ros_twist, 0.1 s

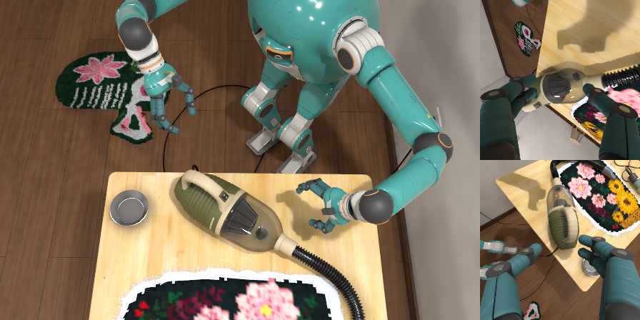R 557 69 310, 6 60 -80, 98 13 17, 56, tips 0 -37 145, 12 36 146, -12 36 146. L 459 427 196, 13 -56 -82, 38 79 -48, 72, tips 0 45 146, 12 -44 147, -12 -44 147. Camera 878 610 1354, -30 -31 -90, -72 70 0

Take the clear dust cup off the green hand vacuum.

right_twist: {linear: {x: 0.060, y: 0.099, z: -0.064}, angular: {x: -0.34, y: -0.06, z: 0.01}}
right_gripper: {position: 0.058}
right_thumb: {thumb_x: 0.000, thumb_y: 0.000, thumb_z: 0.000}
right_index: {index_x: 0.000, index_y: 0.000, index_z: 0.000}
right_middle: {middle_x: 0.000, middle_y: 0.000, middle_z: 0.000}
left_twist: {linear: {x: 0.052, y: -0.003, z: -0.027}, angular: {x: 0.94, y: -0.55, z: -0.87}}
left_gripper: {position: 0.072}
left_thumb: {thumb_x: 0.000, thumb_y: 0.000, thumb_z: 0.000}
left_index: {index_x: 0.000, index_y: 0.000, index_z: 0.000}
left_middle: {middle_x: 0.000, middle_y: 0.000, middle_z: 0.000}
